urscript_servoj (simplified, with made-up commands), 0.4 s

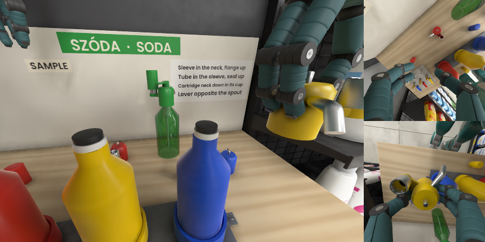R joints 119 68 -91 127 110 -76 -30, 347 -140 268, 0 1 -100, -34 94 1, 41, tips 0 -29 145, 12 28 146, -12 29 146. L joints 130 73 -112 79 -59 88 -95, 517 335 361, -1 0 -100, -50 -87 0, 40, tips 0 29 145, 12 -28 146, -12 -28 146. Torso joints 471. Base. Camera 201 -1 300, 93 -1 -37, -1 -100 0
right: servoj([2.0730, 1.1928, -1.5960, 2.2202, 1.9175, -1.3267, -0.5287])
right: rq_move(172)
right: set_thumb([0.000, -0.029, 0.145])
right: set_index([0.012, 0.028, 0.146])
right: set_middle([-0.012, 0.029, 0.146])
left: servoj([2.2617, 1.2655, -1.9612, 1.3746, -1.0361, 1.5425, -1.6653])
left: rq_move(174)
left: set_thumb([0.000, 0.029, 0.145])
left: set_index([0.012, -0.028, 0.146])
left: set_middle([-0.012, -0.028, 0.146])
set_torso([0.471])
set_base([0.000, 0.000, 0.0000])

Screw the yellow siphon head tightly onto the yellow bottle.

right: servoj([2.1440, 0.9308, -1.5020, 2.0577, 2.0109, -1.3806, -0.8292])
right: rq_move(202)
right: set_thumb([0.000, -0.002, 0.135])
right: set_index([0.012, 0.006, 0.139])
right: set_middle([-0.012, 0.006, 0.139])
left: servoj([2.2574, 1.2634, -1.9618, 1.3724, -1.0350, 1.5404, -1.6670])
left: rq_move(173)
left: set_index([0.012, -0.027, 0.146])
set_base([0.000, 0.000, -0.0001])
